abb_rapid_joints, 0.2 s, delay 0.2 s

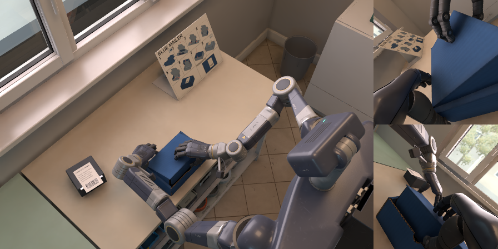R joints 34 73 -119 106 -11 -51 98, 506 -6 107, 42 20 -89, 80 39 46, 54, tips 17 11 124, 21 81 125, 4 80 125, -13 75 121, -28 77 109. L joints 7 54 -20 35 61 -75 -84, 635 72 49, 9 -14 -99, -16 97 -15, 94, tips 16 7 125, 21 -103 125, 4 -102 126, -13 -103 122, -28 -102 104. Torso joints 540. Base. Camera 34 567 1458, 35 -44 -83, -77 -63 1
T_ROB_R: MoveAbsJ [34.3,72.7,-119.4,106.0,-11.0,-50.6,98.1], vmax, fine, tool0;
T_ROB_R: g_MoveTo 54.2;
T_ROB_R: Set_thumb [16.7,11.4,124.4];
T_ROB_R: Set_index [21.2,81.0,125.0];
T_ROB_R: Set_middle [4.2,80.0,125.2];
T_ROB_R: Set_ring [-12.7,75.0,121.4];
T_ROB_R: Set_little [-27.5,76.6,109.3];
T_ROB_L: MoveAbsJ [6.6,54.2,-19.5,35.3,60.5,-75.2,-83.9], vmax, fine, tool0;
T_ROB_L: g_MoveTo 94.3;
T_ROB_L: Set_thumb [15.8,7.1,124.5];
T_ROB_L: Set_index [20.6,-102.5,125.3];
T_ROB_L: Set_middle [4.0,-101.9,125.5];
T_ROB_L: Set_ring [-12.5,-102.8,121.7];
T_ROB_L: Set_little [-28.3,-101.5,103.8];
Set_torso [540.1];
Set_base [0.0,0.0,0.0];

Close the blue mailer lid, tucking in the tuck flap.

T_ROB_R: MoveAbsJ [31.7,77.7,-118.6,105.3,1.3,-49.2,94.4], vmax, fine, tool0;
T_ROB_R: g_MoveTo 58.5;
T_ROB_R: Set_thumb [15.7,9.4,124.4];
T_ROB_R: Set_index [21.2,83.1,125.4];
T_ROB_R: Set_middle [4.2,82.3,125.7];
T_ROB_R: Set_ring [-12.7,78.0,121.4];
T_ROB_R: Set_little [-27.5,79.6,109.3];
T_ROB_L: MoveAbsJ [6.6,54.1,-19.6,35.4,60.4,-75.2,-83.9], vmax, fine, tool0;
T_ROB_L: g_MoveTo 94.4;
T_ROB_L: Set_thumb [15.8,8.1,124.5];
T_ROB_L: Set_index [21.1,-101.8,125.8];
T_ROB_L: Set_middle [4.0,-101.8,125.5];
T_ROB_L: Set_ring [-12.6,-103.0,121.7];
T_ROB_L: Set_little [-28.1,-101.4,104.5];
